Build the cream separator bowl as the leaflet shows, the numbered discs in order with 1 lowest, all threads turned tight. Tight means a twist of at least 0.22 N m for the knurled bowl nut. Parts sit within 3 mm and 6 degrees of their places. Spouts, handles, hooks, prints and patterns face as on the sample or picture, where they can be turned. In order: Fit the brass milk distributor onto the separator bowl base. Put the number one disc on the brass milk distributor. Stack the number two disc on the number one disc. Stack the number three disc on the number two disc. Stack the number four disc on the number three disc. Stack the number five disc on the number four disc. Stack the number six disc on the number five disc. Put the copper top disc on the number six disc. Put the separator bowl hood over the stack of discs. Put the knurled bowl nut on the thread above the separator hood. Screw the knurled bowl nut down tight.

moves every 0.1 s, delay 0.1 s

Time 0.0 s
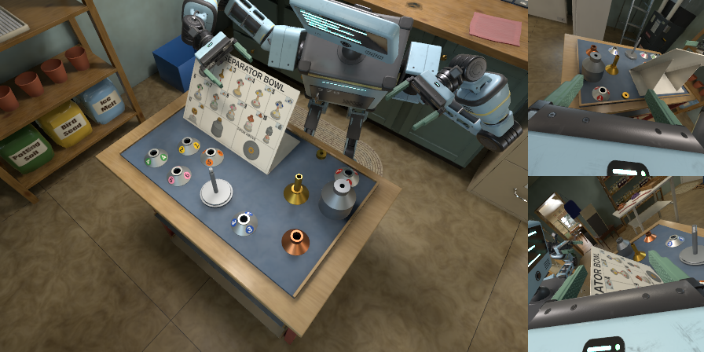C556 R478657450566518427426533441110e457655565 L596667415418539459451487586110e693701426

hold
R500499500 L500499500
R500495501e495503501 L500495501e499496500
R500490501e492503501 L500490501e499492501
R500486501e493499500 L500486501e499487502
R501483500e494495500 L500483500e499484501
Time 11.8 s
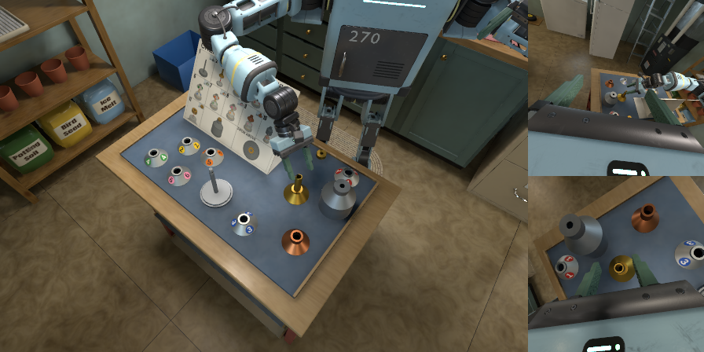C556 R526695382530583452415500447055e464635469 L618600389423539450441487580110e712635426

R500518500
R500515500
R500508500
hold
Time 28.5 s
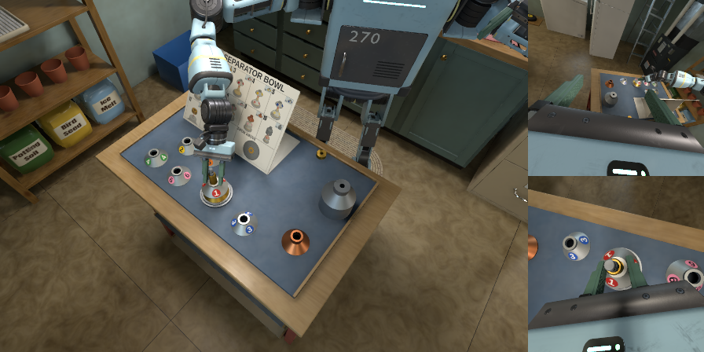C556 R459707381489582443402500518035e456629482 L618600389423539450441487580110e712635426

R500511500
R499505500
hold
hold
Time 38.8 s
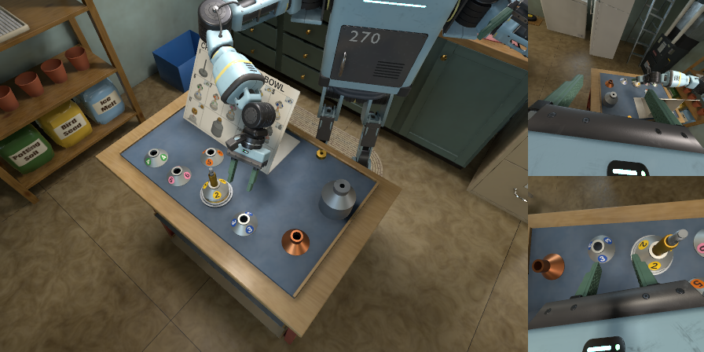C556 R481701373474582449411500545055e465630467 L618600389423539450441487580110e712635426

R500517462500487500500
R498512472499491500500
R498508484499495500500
R498503494
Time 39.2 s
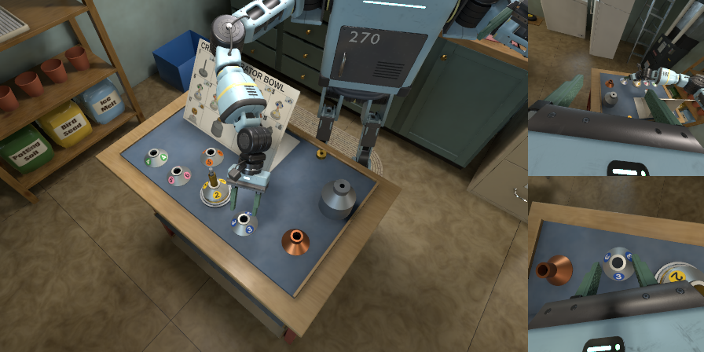C556 R483709357485582445404500527055e473635456 L618600388423539450441487580110e712635426

R499500499
hold
hold
hold
R499508500
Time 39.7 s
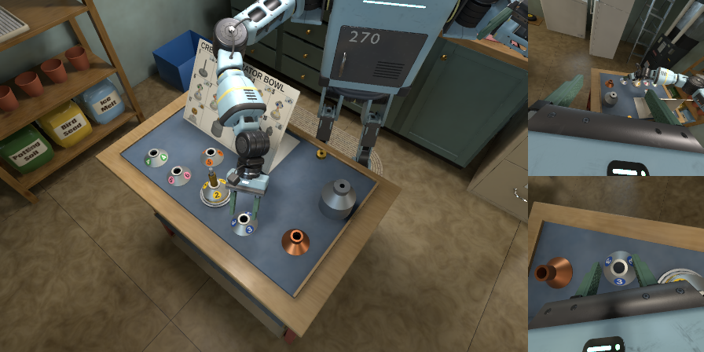C556 R482709355485582444403500525055e474636456 L618600389423539450441487580110e712635426

R499516500
R500518500
R500515500
R499509500
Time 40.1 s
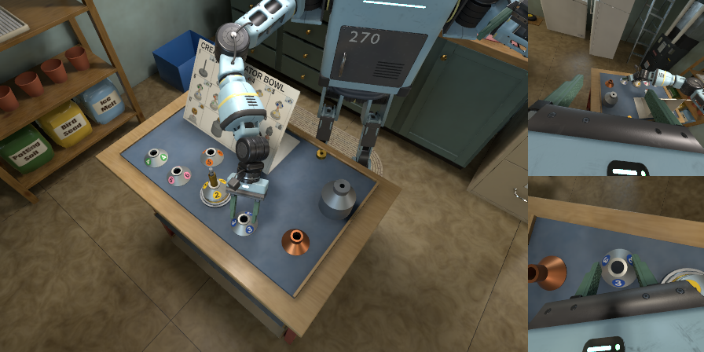C556 R482715355486582444403500525055e475639455 L618600389423539450441487580110e712635426

R500504500
hold
hold
R500500500500500500460
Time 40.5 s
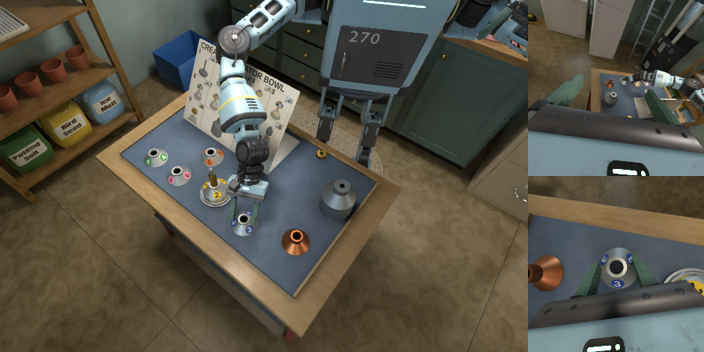C556 R482717355485582444403500525055e476640455 L618600389423539450441487580110e712635426

R500500500500500500460
R500500500500500500460
R500500501501500500490
R500499500501500500490
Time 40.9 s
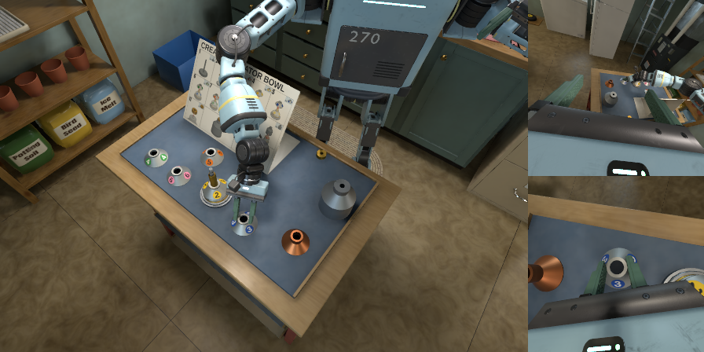C556 R482717355485582444403500526035e476640455 L618600389423539450441487580110e712635426

R500490500500500500490
R499479501
R495466505500502500500
R490457510500505500500e486474513
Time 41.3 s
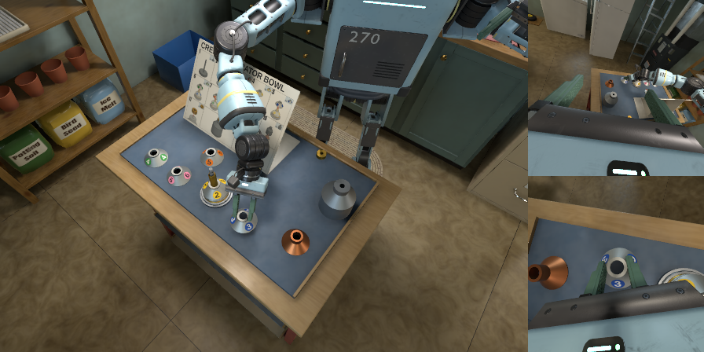C556 R482711356485582445403500526035e475638455 L618600389423539450441487580110e712635426

R487451513500506500500e484471516
R486450516500507499500e484474518
R484453518501508499500e485477519
R482452518500508500500
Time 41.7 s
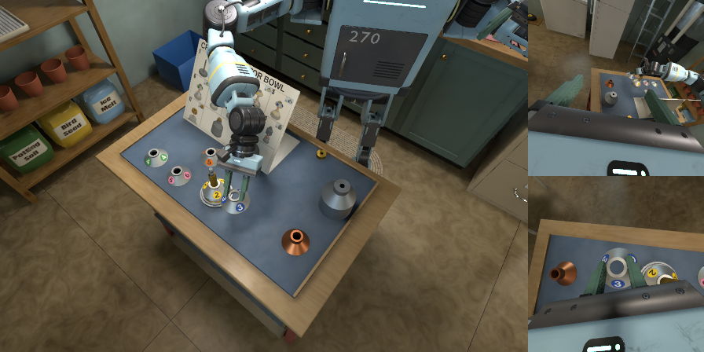C556 R476690362480582446406501535035e468627462 L618600389423539450441487580110e712635426

R478461525500509500500
R473472530500510500500
R471490532500509500500
R473504530500507500500
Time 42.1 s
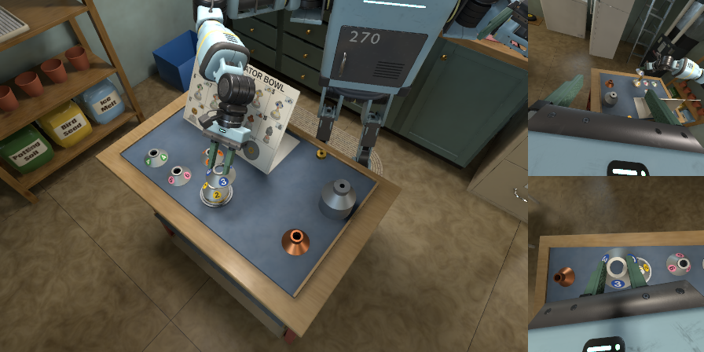C556 R466675374473582449412501548035e461620474 L618600389423539450441487580110e712635426

R479509523501505500500
R486509515501503500500
R494506507500502501500
hold
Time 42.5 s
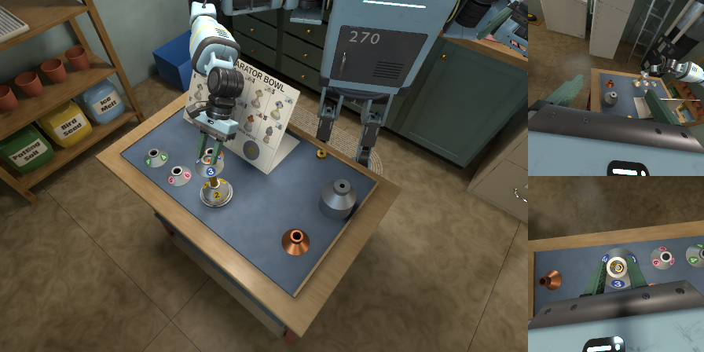C556 R458678383469582451416500554035e456622483 L618600389423539450441487580110e712635426

R500500500500500500500
hold
hold
R501508498500498500500
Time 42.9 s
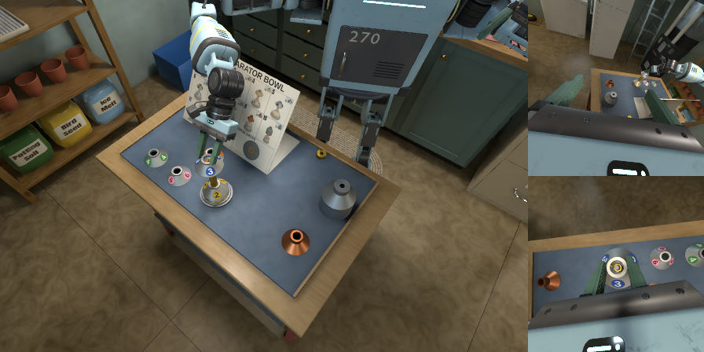C556 R458678383469582451416500554035e456622483 L618600389423539450441487580110e712635426

R503518496500497500500
R503527496500498500500e502506494
R501530498500499500500e502507494
R500526499e502507495
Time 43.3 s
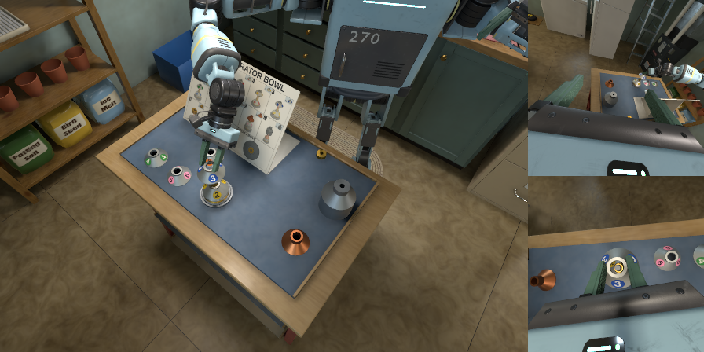C556 R458687382471582451414500551035e457624482 L618600388423539450441487580110e712635426

R500520500
R501518501
R501521501
R500524500
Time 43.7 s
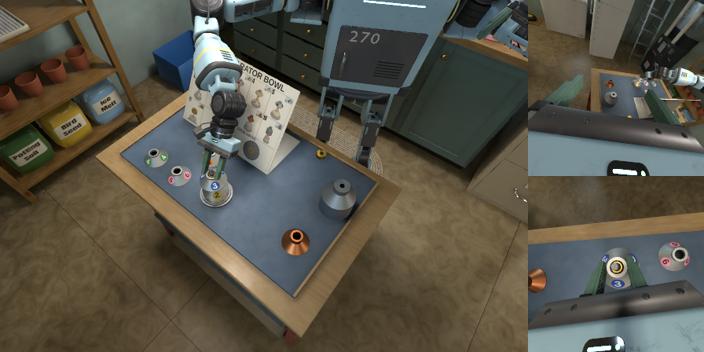C556 R459697382471582451414500551035e457627480 L618600389423539450441487580110e712635426

R500525500
R500519500
R500512500
R500505500
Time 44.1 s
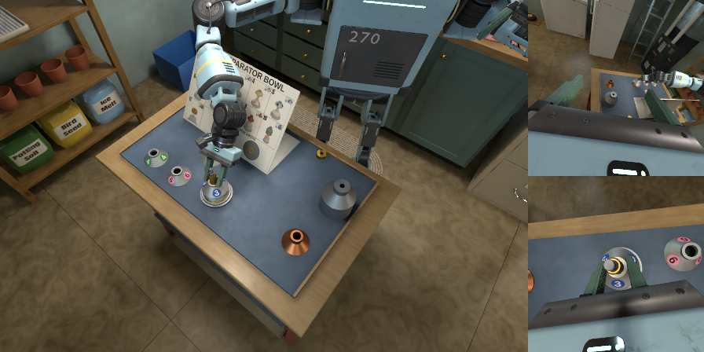C556 R458706381471582451414500551035e458631478 L618600389423539450441487580110e712635426

hold
hold
R500501501500500500520
hold
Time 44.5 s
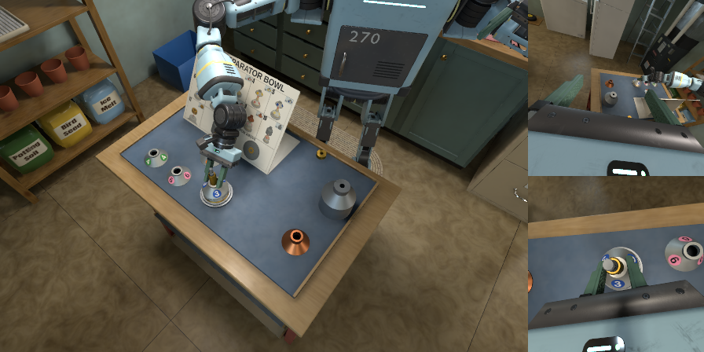C556 R459706381471582450414500551036e459631478 L618600389423539450441487580110e712635426

R500501500
hold
R501498500
R502493504
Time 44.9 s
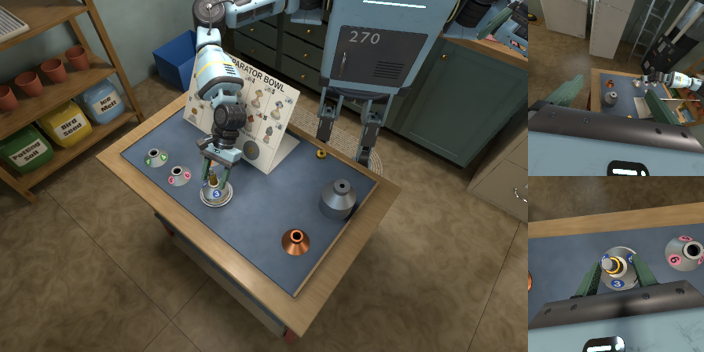C556 R459707382471582450414500551055e458632478 L618600389423539450441487580110e712635426

R504486509
R503479517500501500500
R498477524500503500500e491488523
R485483531500507500500
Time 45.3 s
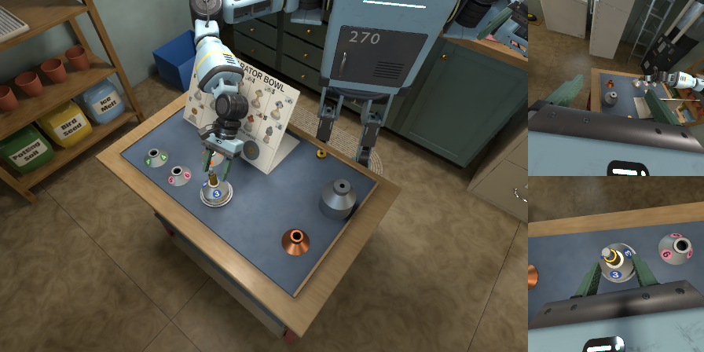C556 R460700387470582451415500552055e456630482 L618600389423539450441487580110e712635426

R473493536500511500500
R466500538501512500500
R463501537501512500500
R460503533500513500500
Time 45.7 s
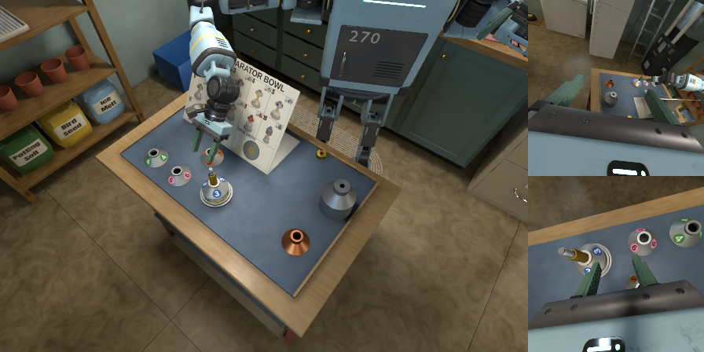C556 R448697403463582456424500565055e452628496 L618600389423539450441487580110e712635426

R458506529500514500500
R456509523500513500500
R453512518500513500500
R452514513500513500500
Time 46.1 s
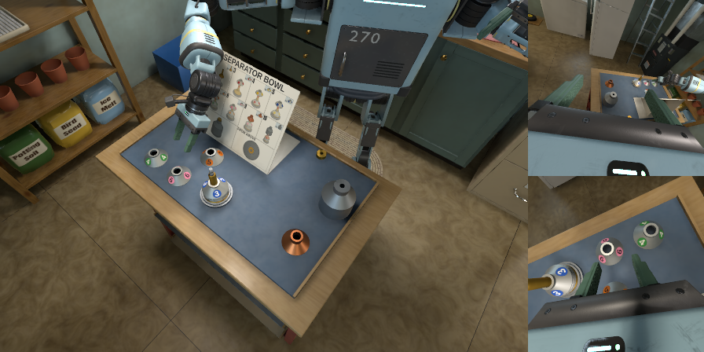C556 R429700415455582464438500579055e451629507 L618600389423539450441487580110e712635426

R453515509500513500500e501500489
R456514506500512500500
R460512505500510501500
R470511505500508501500
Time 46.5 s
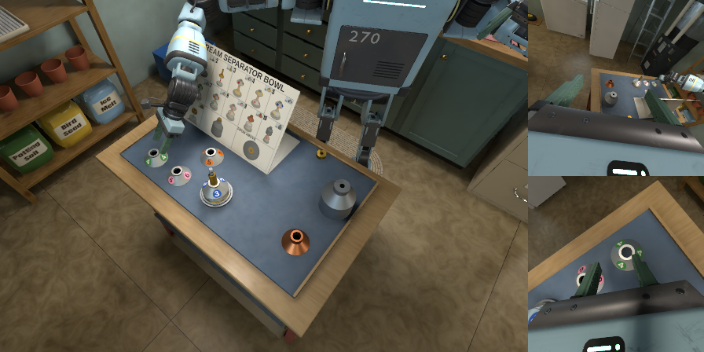C556 R409706419449582473454501589055e451630503 L618600389423539450441487580110e712635426

R480507502500505500500
R491503501
R498500500
hold
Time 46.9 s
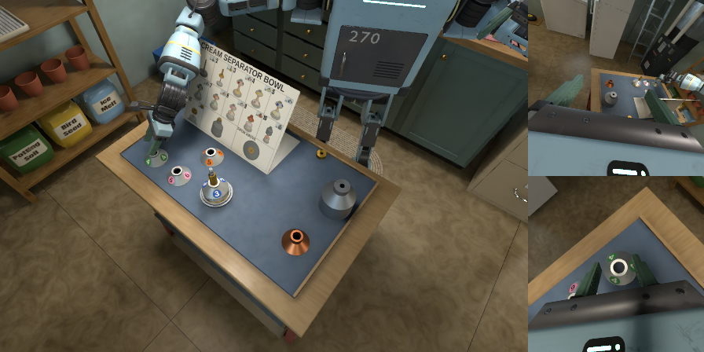C556 R401709420448582477460500592055e452632499 L618600389423539450441487580110e712635426

hold
R500508500
R500516500
R500518500500501500500
R499515500
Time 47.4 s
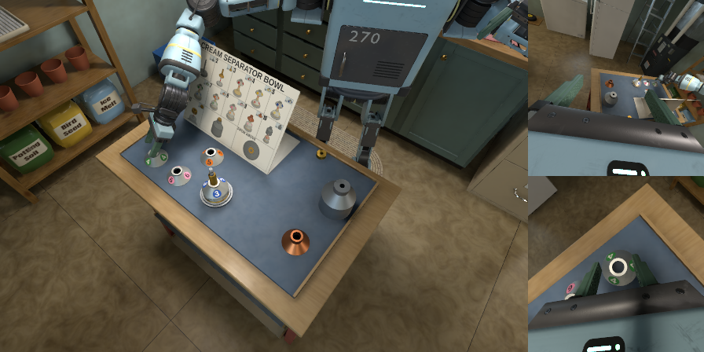C556 R401712420448582477460500592055e452633498 L618600389423539450441487580110e712635426

R500509500
R500504501
hold
R500500500
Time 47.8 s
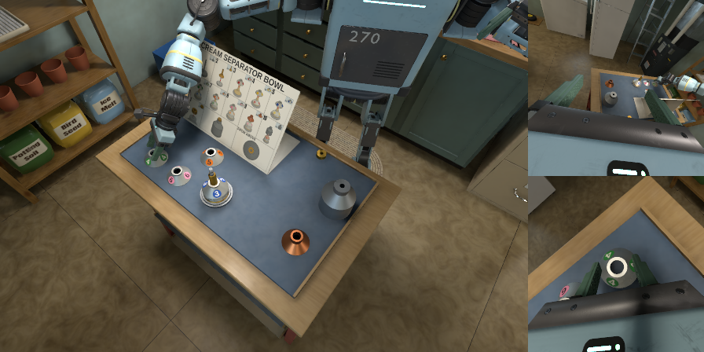C556 R401717420448582477461501592055e453634496 L618600389423539450441487580110e712635426

R500499500500500500460
R500500500500500500460
R500500500500500500460
R500500500500500500490
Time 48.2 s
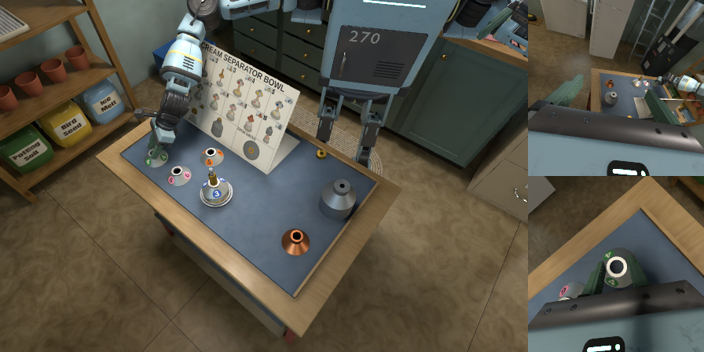C556 R401717420448582477461501592036e453634496 L618600389423539450441487580110e712635426

R500499500500500500490
R501491499500499500490
R503481498500498500500
R510471493500495500500
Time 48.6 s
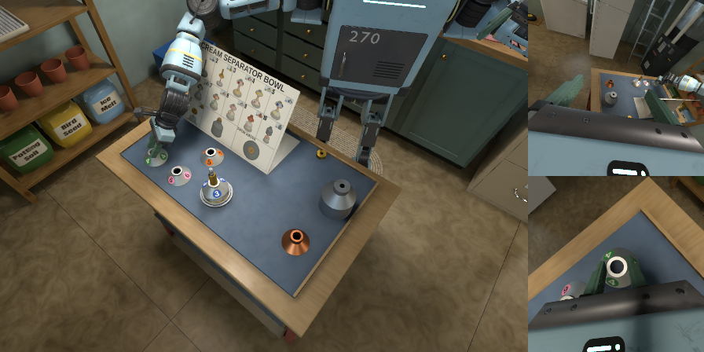C556 R401714420448582477460500592035e452634497 L618600388423539450441487580110e712635426

R520466486500490500500
R528464480500485500500
R534465476500483500500e499488506
R536465475500482500500
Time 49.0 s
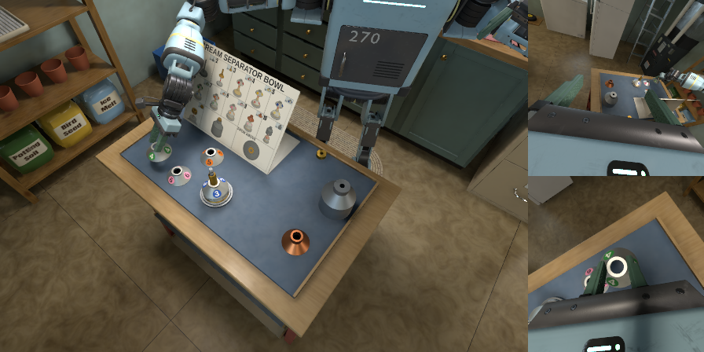C556 R411699413452582468444500583035e451630502 L618600389423539450441487580110e712635426

R536465475500481500500
R536466476500481500500
R536466476500482499500
R536468476500482499500
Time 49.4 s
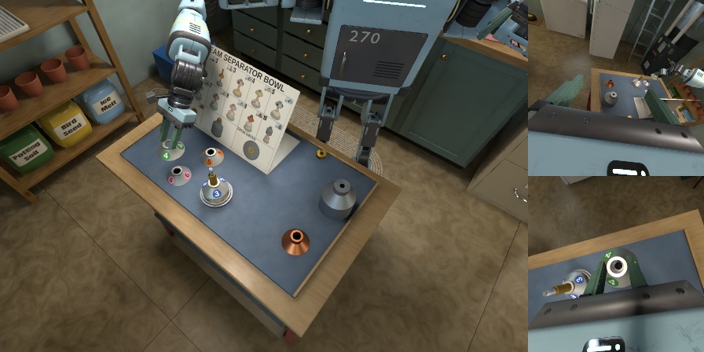C556 R427684402463582456423500564035e451626502 L618600389423539450441487580110e712635426

R537472475500482500500
R537481475500482500500e503491486
R538491476500482500500e503493484
R537502477500482500500e504497483
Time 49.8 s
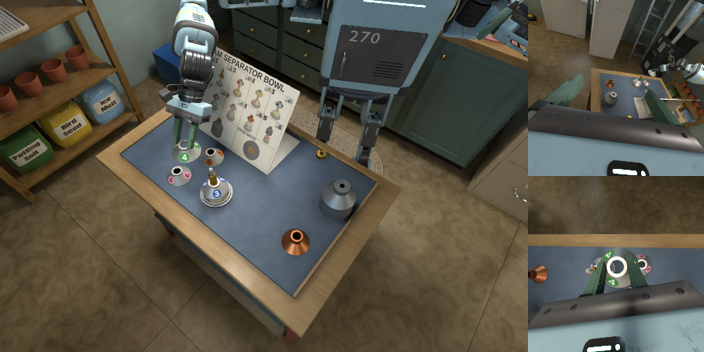C556 R443673391477582448409500541035e452622498 L618600389423539450441487580110e712635426

R534510479500484500500
R526510483499488499500
R517512490500492499500
R508506495500496500500
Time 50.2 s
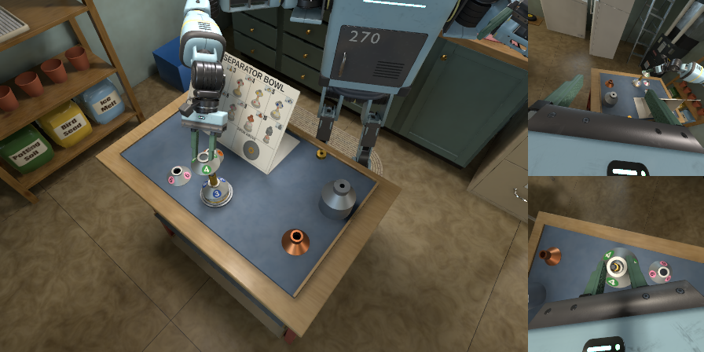C556 R457677383489582444402500520035e454622490 L618600389423539450441487580110e712635426

hold
hold
hold
hold
R502508499
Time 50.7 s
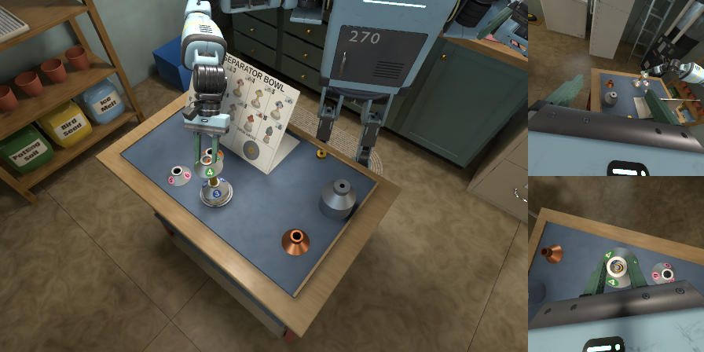C556 R458678382490582444402500518035e454623489 L618600389423539450441487580110e712635426

R504517498
R503525498
R501528499
R501525500
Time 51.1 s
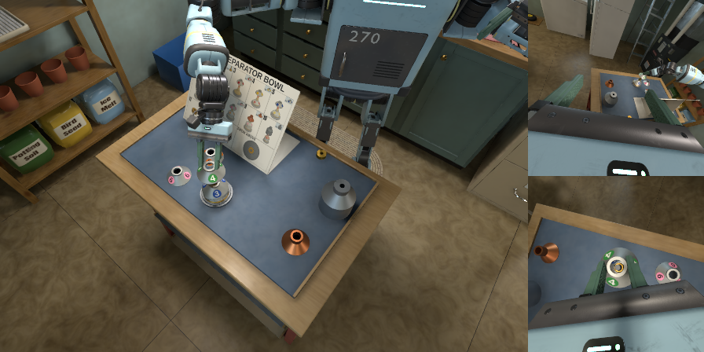C556 R459686381490582444402500518035e455625487 L618600389423539450441487580110e712635426

R501520501
R500517501
R500517500e501502496
R500520500
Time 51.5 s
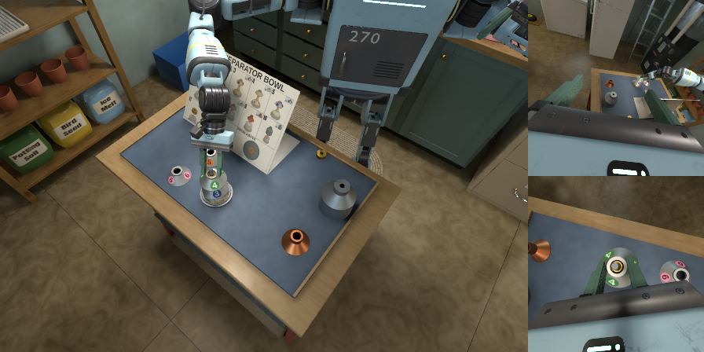C556 R459695382490582444402500518035e455628486 L618600389423539450441487580110e712635426

R500522500
R500518500
R500511500
R500505500
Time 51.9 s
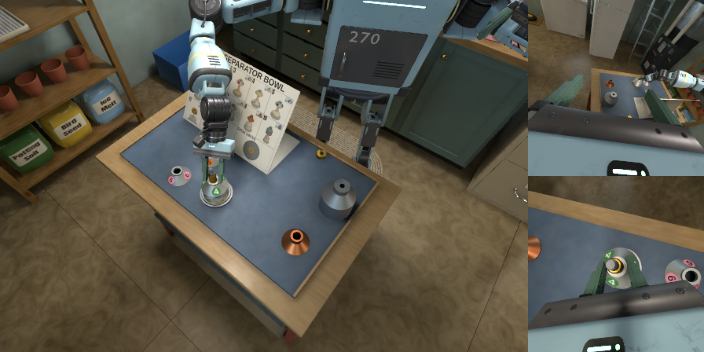C556 R459704381490582444402500518035e456630484 L618600389423539450441487580110e712635426

hold
hold
R500501501500500500520
hold
hold
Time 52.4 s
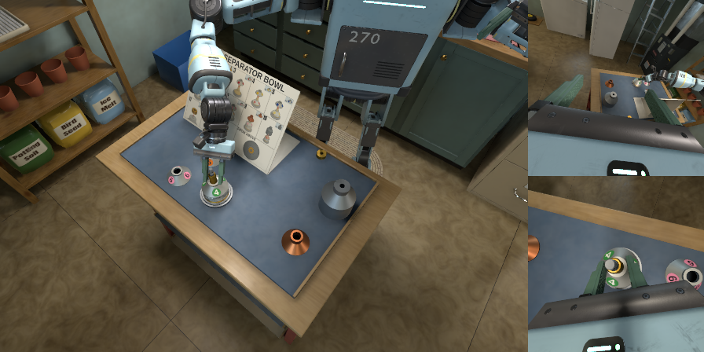C556 R459704382490582443402500518041e456631484 L618600389423539450441487580110e712635426

hold
R500496502
R501489507
R502483513500501500500
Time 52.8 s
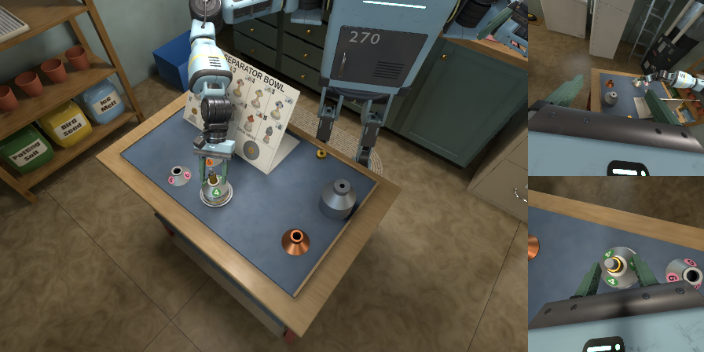C556 R459704382490582444402500518055e456631484 L618600389423539450441487580110e712635426

R502479519501503499500
R499484523502507499500
R496495523503511498500
R494506523504514498500
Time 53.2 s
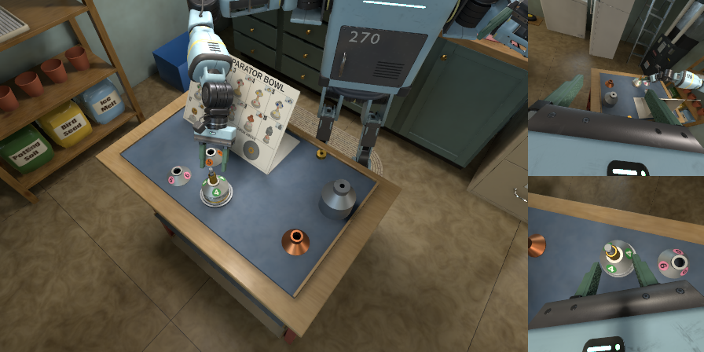C556 R460696390487583445403501524055e453628492 L618600389423539450441487580110e712635426

R493510523504516498500
R493511523504517497500
R493511522504516497500e499499506
R493511522504516498500
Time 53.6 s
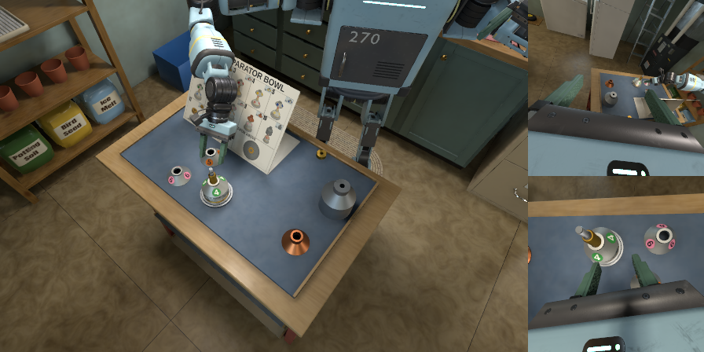C556 R457700400479586454411502546055e452629497 L618600388423539450441487580110e712635426

R493510522504516498500
R493512523505516497500
R493511523504517497500
R494511522504516497500
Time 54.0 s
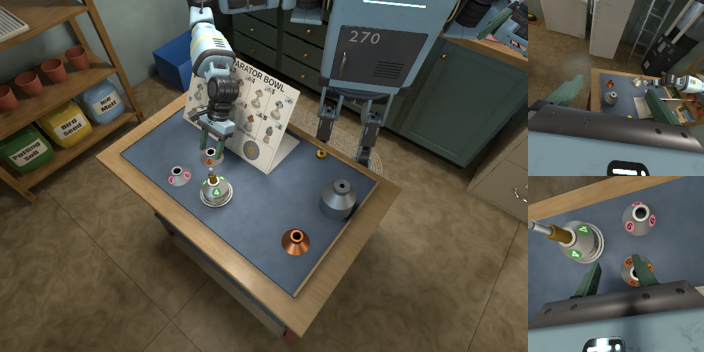C556 R453705411472590467427502569055e451629500 L618600389423539450441487580110e712635426

R494510520504514498500
R495508517503512498500
R497505512502508499500
R498503506501505500500
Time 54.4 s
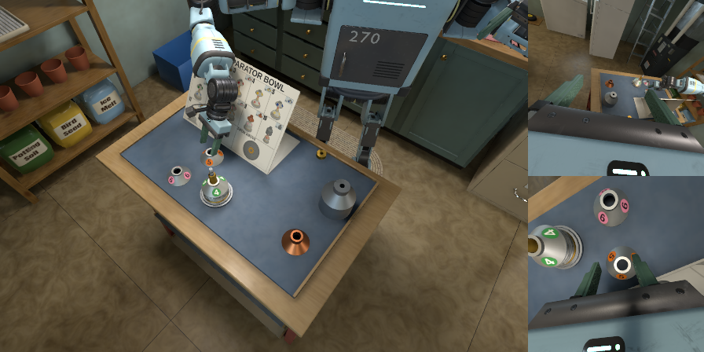C556 R451709419469592477441501581055e451630501 L618600389423539450441487580110e712635426

R499501502501502500500
hold
hold
R501509500
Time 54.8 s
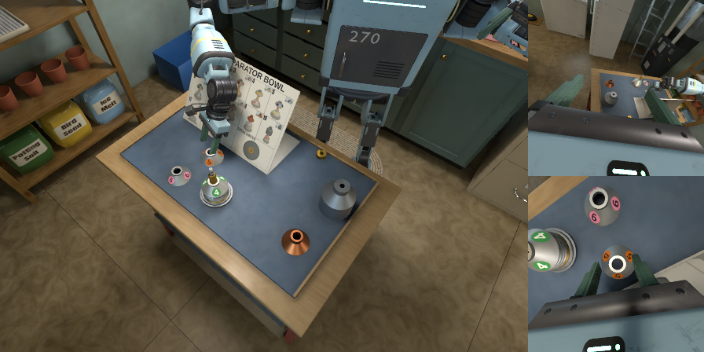C556 R451709420469593479445500584055e451630502 L618600389423539450441487580110e712635426

R501517501
R500519501
R500516500
R500510500
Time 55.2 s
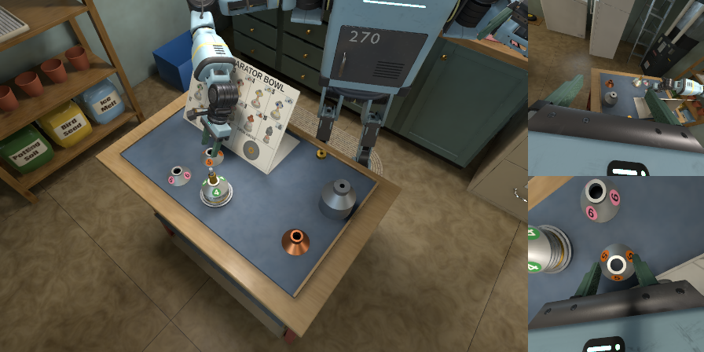C556 R451715421469593479445500583055e452632500 L618600389423539450441487580110e712635426

R501504500
hold
hold
R500500500500500500460
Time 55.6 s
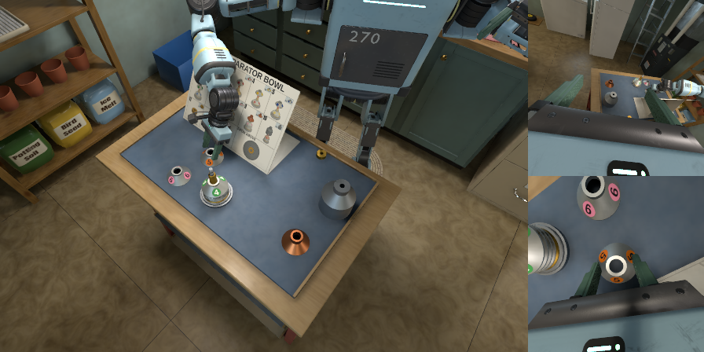C556 R451718421469593479445500583055e452633499 L618600389423539450441487580110e712635426

R500500500500500500460
R500500500500500500460
R500500500500500500461
R499500500
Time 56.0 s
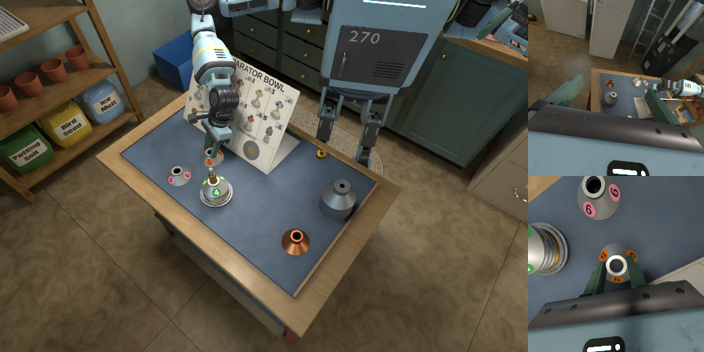C556 R451718421469593479445500583035e452633499 L618600389423539450441487580110e712635426

R500492500
R500483498e499492503
R501472492500497500500
R502464485500495500500
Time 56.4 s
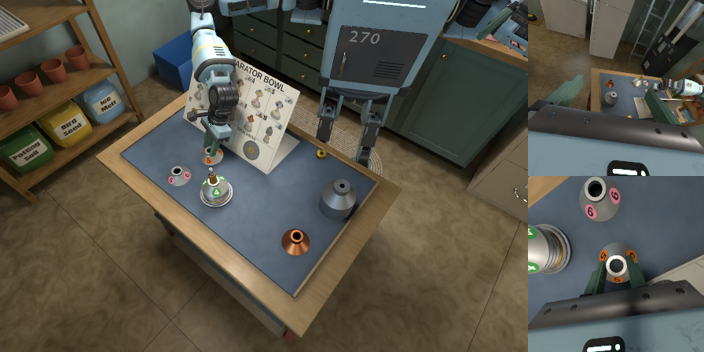C556 R451714420469593479445500583035e452631500 L618600389423539450441487580110e712635426

R503461478500493500500
R504460472500491500500
R504460470500490500500
R504460470500490500500
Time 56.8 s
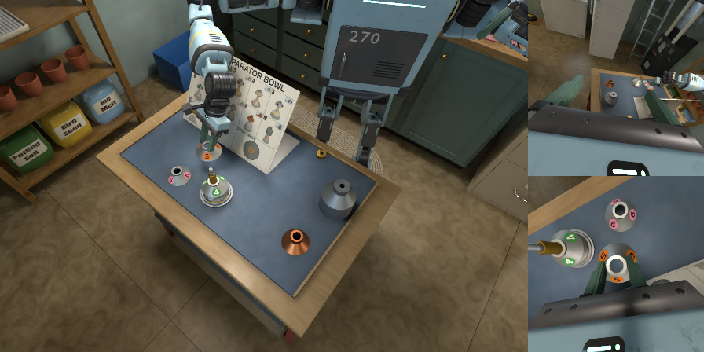C556 R452698411471593476436500577035e452627497 L618600389423539450441487580110e712635426

R504460471500490500500e505485481
R504461470500490500500
R504467468500490500500
R505476465500489500500
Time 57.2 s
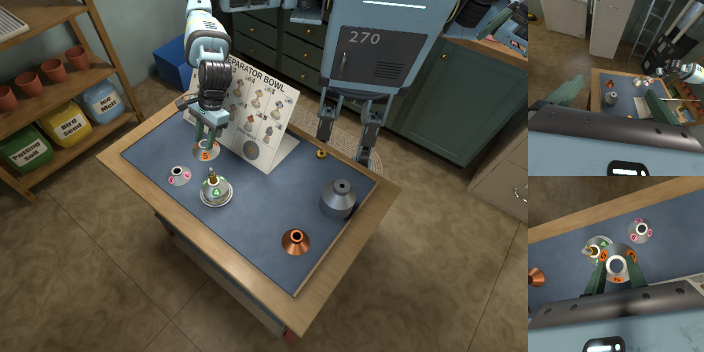C556 R454680398475593472425500566035e454622489 L618600389423539450441487580110e712636426

R505493467499490500500
R504507471499491500500
R502512479500494500500
R502510486500496500500
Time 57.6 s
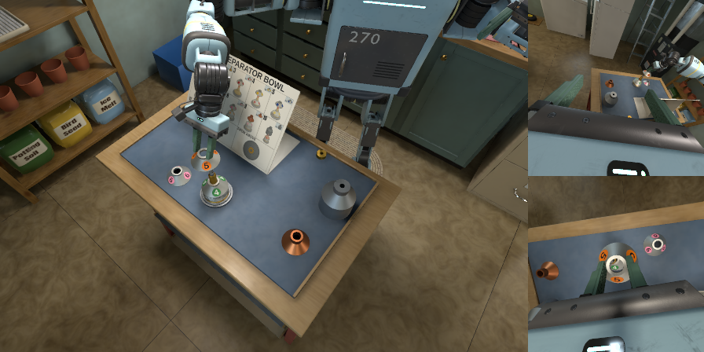C556 R456676384480593469416500554035e458620478 L618600389423539450441487580110e712635426

R501506493
hold
R500500500
hold
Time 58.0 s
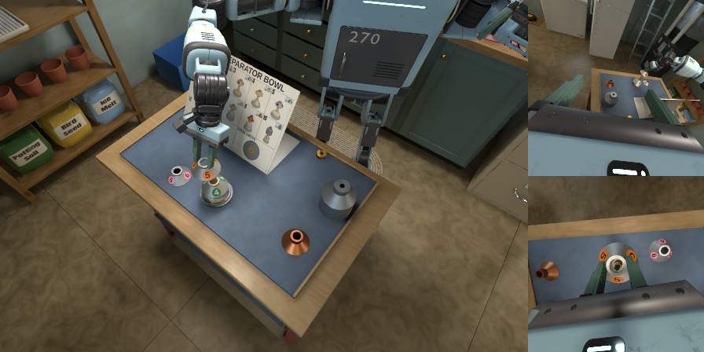C556 R456679380481593468414500551035e460621474 L618600389423539450441487580110e712635426

hold
hold
R504506503
R507514505
R506524505
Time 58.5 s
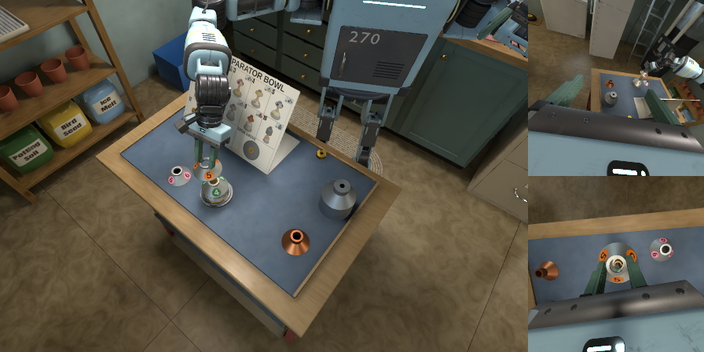C556 R458681381481593468414500551035e460622475 L618600389423539450441487580110e712635426

R504529503
R502526502e501506499
R501520500
R500516500
